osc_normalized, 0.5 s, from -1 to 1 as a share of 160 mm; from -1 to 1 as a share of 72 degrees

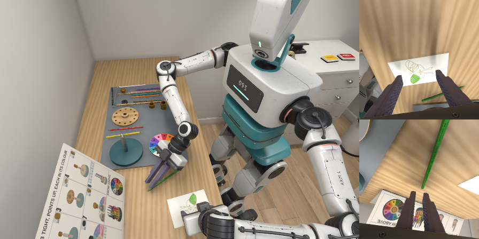R 559 84 880, 69 21 -69, -29 96 -1, 17. L 448 255 893, -6 -50 -87, 99 -12 0, 76. Base. Camera 622 487 1640, -29 -64 -71, -92 39 2

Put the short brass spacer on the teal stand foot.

[0.031, -0.461, 0.384, -0.061, 0.111, 0.198, 0.19, 0.000, 0.000, 0.000, 0.000, 0.000, 0.000, -0.19, 0.000, 0.000, 0.000]
